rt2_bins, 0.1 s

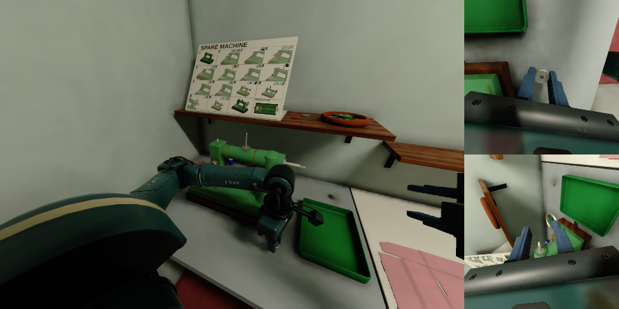R 475 -32 1065, 72 48 -50, -41 -29 -86, 37. L 372 167 846, 0 -8 -100, -100 -8 0, 22. Base. Head 44 27. Camera 95 64 1268, 64 62 -46, 70 -72 0

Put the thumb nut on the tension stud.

0 128 128 128 128 128 128 170 127 129 131 124 128 127 224 128 128 128 128 128
